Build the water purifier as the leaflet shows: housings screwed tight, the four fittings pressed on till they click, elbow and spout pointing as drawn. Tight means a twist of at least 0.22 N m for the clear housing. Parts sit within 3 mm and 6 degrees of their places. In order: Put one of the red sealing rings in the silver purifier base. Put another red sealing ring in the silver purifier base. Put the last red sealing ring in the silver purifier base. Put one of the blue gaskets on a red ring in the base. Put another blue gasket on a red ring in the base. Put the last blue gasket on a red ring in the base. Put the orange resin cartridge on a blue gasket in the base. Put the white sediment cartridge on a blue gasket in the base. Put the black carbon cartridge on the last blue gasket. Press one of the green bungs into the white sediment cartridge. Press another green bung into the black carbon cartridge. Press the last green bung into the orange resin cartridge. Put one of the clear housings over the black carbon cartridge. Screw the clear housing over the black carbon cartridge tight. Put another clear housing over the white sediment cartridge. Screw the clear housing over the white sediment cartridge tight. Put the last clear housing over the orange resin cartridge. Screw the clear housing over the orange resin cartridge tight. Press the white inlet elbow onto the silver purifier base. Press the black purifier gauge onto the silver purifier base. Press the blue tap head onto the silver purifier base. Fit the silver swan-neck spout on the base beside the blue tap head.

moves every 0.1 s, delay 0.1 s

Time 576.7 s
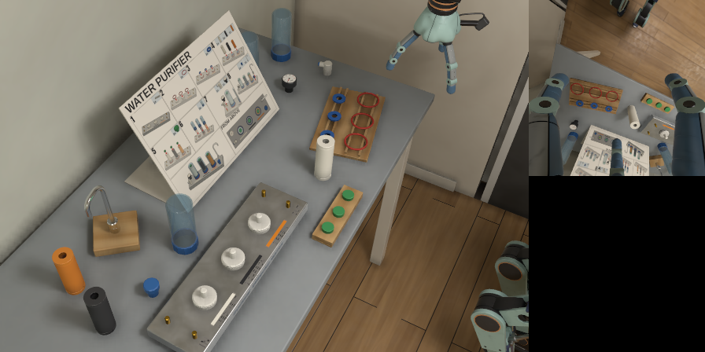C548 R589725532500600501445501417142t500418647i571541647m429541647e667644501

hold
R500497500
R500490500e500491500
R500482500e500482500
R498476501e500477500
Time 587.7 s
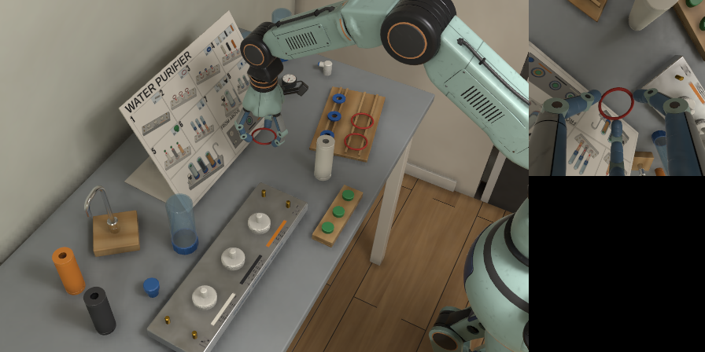C548 R498763519500600500475500403054t500465647i531517647m469518647e563660478

hold
R499502485500505500500
R498503469500512500500
R497504457500518500500
R497505450500523500500
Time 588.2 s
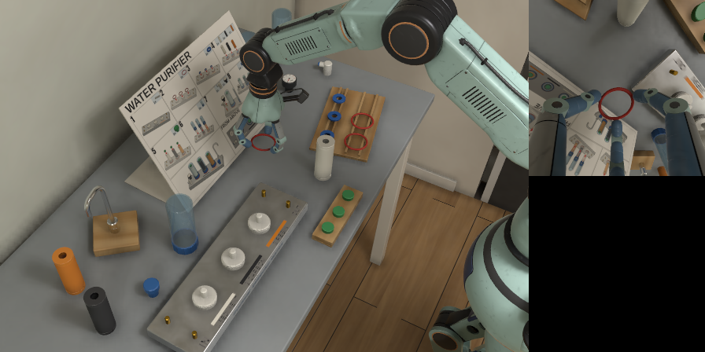C548 R497763512500600500467500406054t500465647i531517647m469518647e562658475

R497506446500526499500
R497506446500527499500
R497509447499527500500
R497512449499525500500
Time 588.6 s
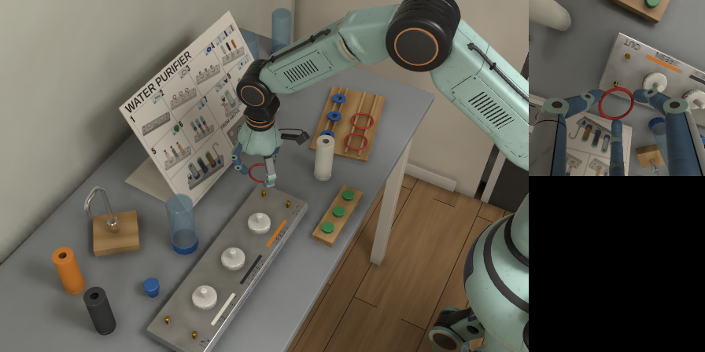C548 R496766490500600501434501425054t500465647i531517647m469518647e561653464

R498519460499520500500
R499526473500515500500
R499526487500508500500
R500522496499503500500
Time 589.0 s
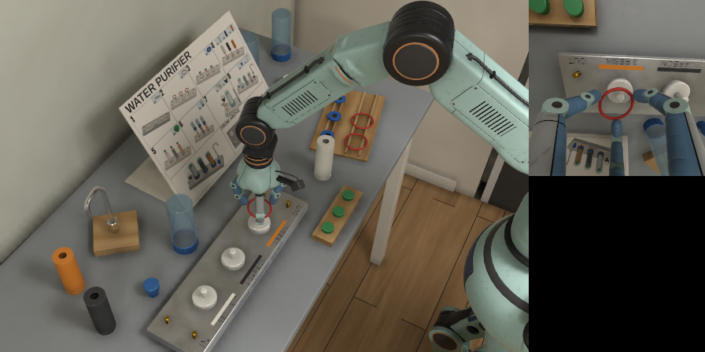C548 R495774472500600501414500448054t500465647i531517647m469518647e558654456

R501513500
hold
R500500500
hold
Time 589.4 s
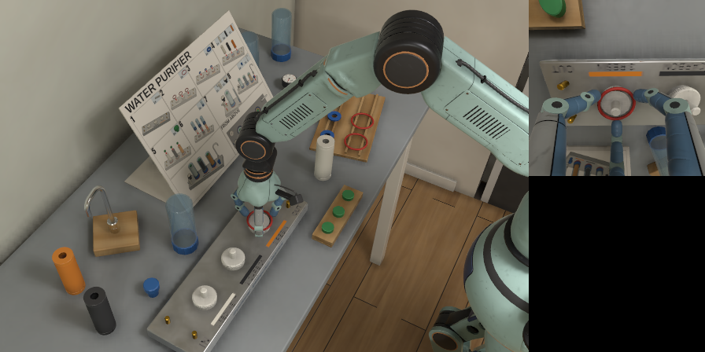C548 R495780471500600500413500451055t500465647i531518647m469518647e555658457

hold
Rt500501499
hold
hold
hold
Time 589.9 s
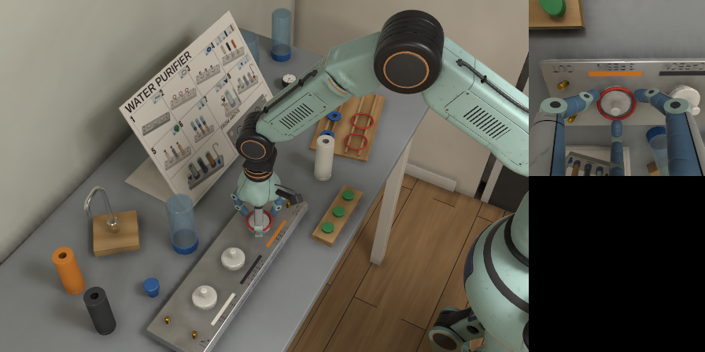C548 R495780471500600500413500451057t500464647i532518647m468518647e555658457

R500500502
R500500503500499501500
R500501502
R500503500
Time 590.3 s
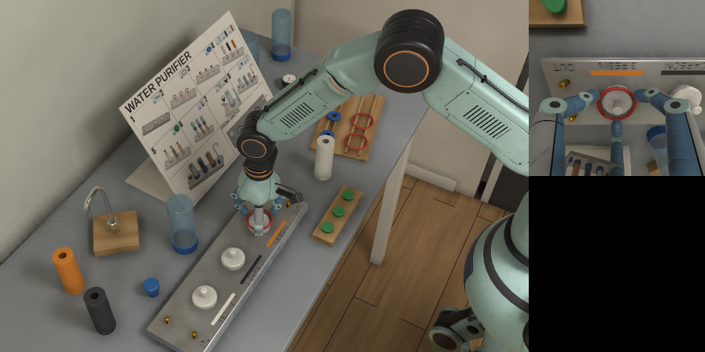C548 R495780472499600500413499450057t500464647i532518647m468518647e555658457

R500505499
R500506500
R500507500
R500507500
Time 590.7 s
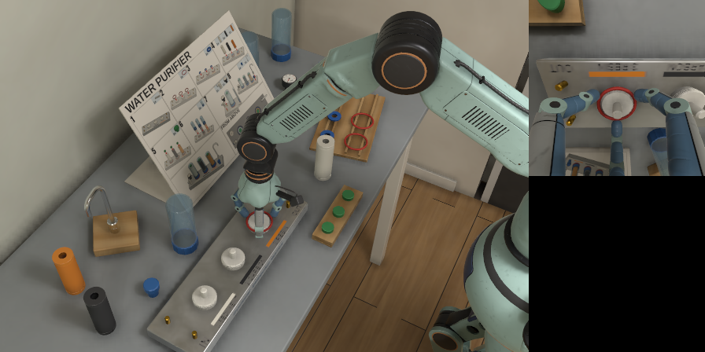C548 R495783472499600500413499450057t500464647i532518647m468518647e555659457

R500505500
hold
hold
hold
Rt500501500i499499500m501500500
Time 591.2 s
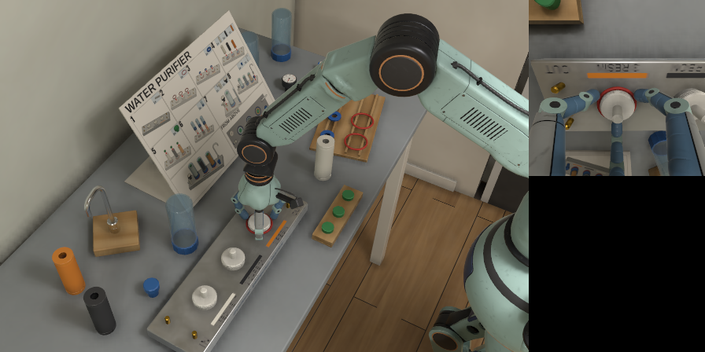C548 R495784472499600500413499450057t500463647i532519647m468518647e554660457

Rt500499500i500499500m501500500
Rt500498500i502501500m498501500
Rt500496500i504502500m496502500
Rt500495500i505503500m494503500
Rm496502500
hold
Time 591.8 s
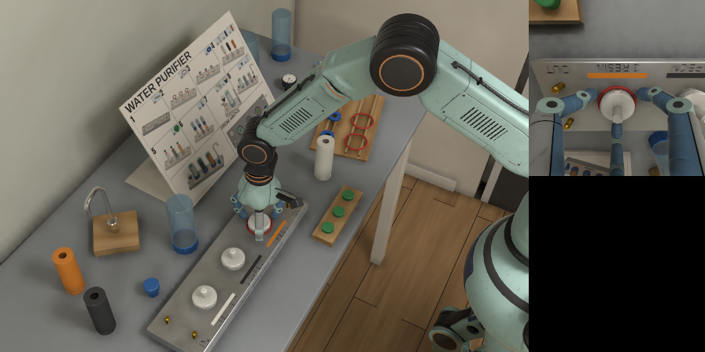C548 R495784472499600500413499450066t500459647i536521647m464521647e554660457

hold
Ri500500499
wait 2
R501486502500502500500
R504472505500505500500
R511466514500508500500
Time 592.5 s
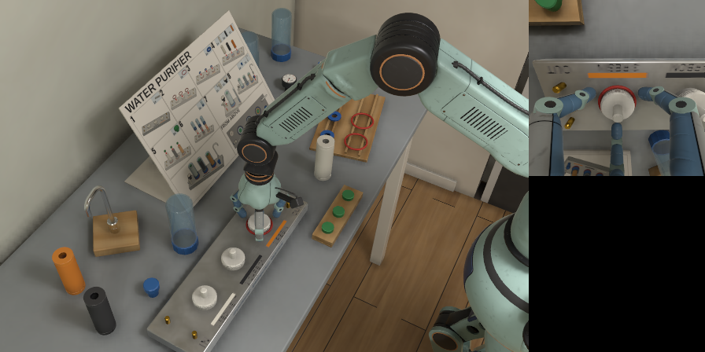C548 R495782472499600500413499451069t500458647i537521646m463521647e555658457

R518466524500511499500
R524468532500513499500
R527473536500514500500
R529477538500516500500
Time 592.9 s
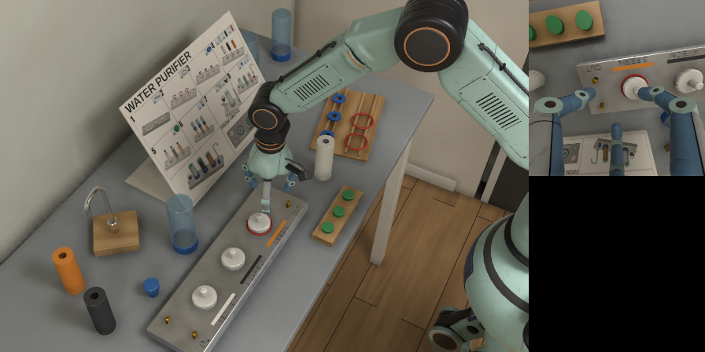C548 R504766483499600500405499468069t500458647i537521646m463521647e567646462

R530480540500517499500
R530483541500517499500
R531486541500517499500
R531491541500517499500
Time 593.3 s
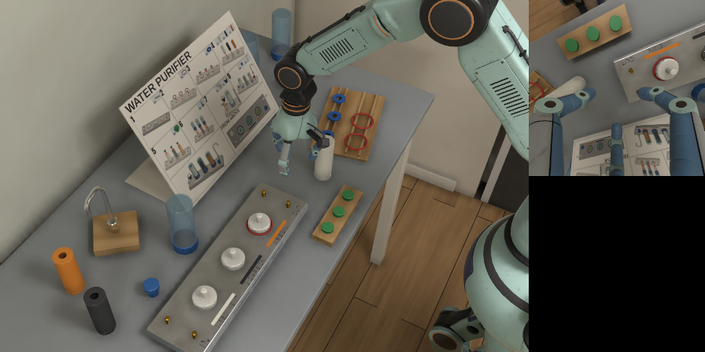C548 R517758501499600500400499493069t500458647i537521646m463521647e576640468

R531495542501518500500
R532500543501518500500
R532504542500518499500
R531509541500517499500
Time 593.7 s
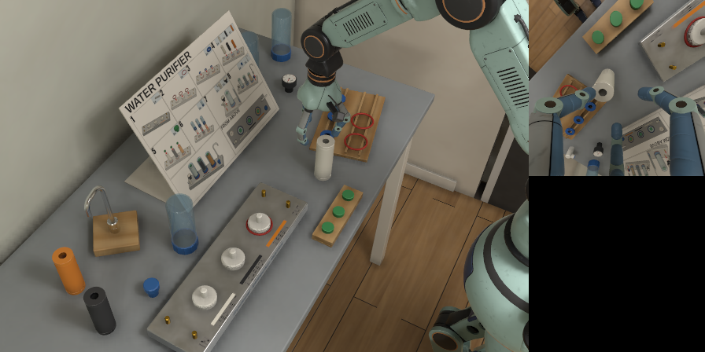C548 R530756517499600500401499517069t500458647i537521646m463521647e582639474

R531513541501517499500
R531516541501517500500
R530519540501517500500
R530521539500516500500
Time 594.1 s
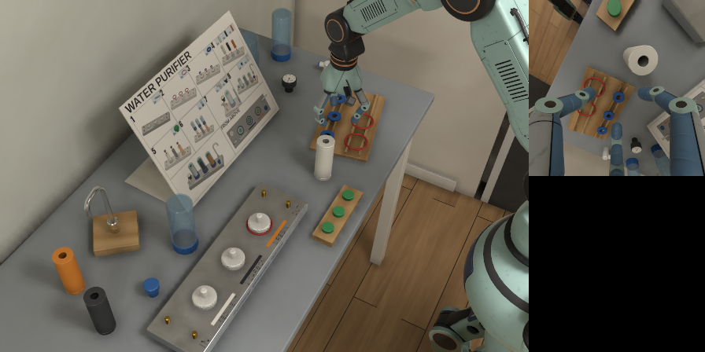C548 R543761535499600500409499542069t500458647i537521646m463521647e585643484

R529522539500515499500
R528524537501514499500
R526527533501513500500
R519527524501511500500
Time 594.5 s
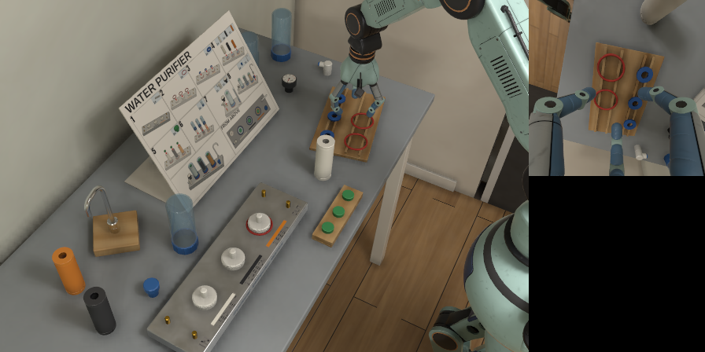C548 R556771552500600500421500562069t500458647i537521646m463521647e588651496

R511524515501507500500
R505515507501503500500
hold
hold
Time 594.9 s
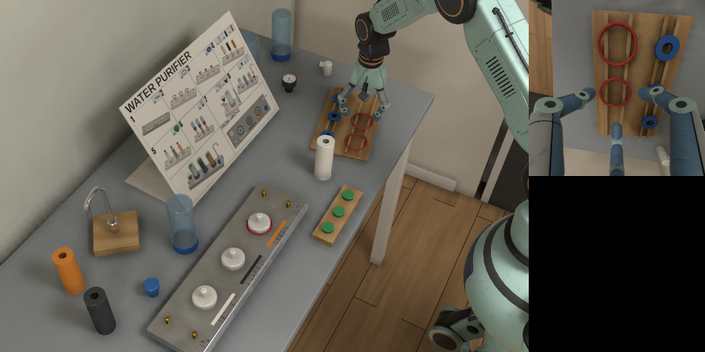C548 R562781560500600500429500570069t500458647i537521646m463521647e589659503

hold
hold
hold
hold
R501509498499501500500
